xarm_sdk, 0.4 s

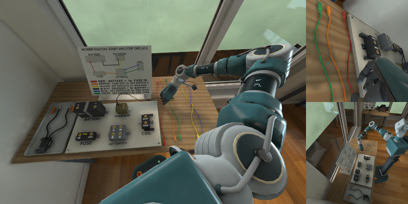R 411 -302 48, 21 10 -97, -43 90 -1, 10, tips 18 30 107, 18 65 108, 7 43 74, -10 40 66, -22 39 59. Base. Head -29 57. Camera 113 -39 642, 47 -25 -84, -48 -88 0
arm.set_servo_cartesian([411.3, -302.3, 47.6, -179.6, 13.4, -154.3])
arm.set_gripper_position(85)
arm.move_thumb(17.6, 29.6, 106.5)
arm.move_index(17.7, 65.0, 107.8)
arm.move_middle(6.6, 43.4, 73.7)
arm.move_ring(-9.8, 40.0, 66.1)
arm.move_little(-21.7, 39.1, 59.3)
base.move(0.0, 0.0, 0.0)
head.move(-28.6, 57.4)

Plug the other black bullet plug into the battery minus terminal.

arm.set_servo_cartesian([439.6, -354.5, 38.5, -179.6, -9.7, -145.2])
arm.move_thumb(17.0, 29.3, 106.0)
arm.move_index(17.7, 64.9, 107.8)
arm.move_middle(6.6, 43.5, 73.8)
arm.move_ring(-9.8, 40.0, 66.3)
arm.move_little(-21.1, 38.9, 58.4)
head.move(-28.5, 57.3)
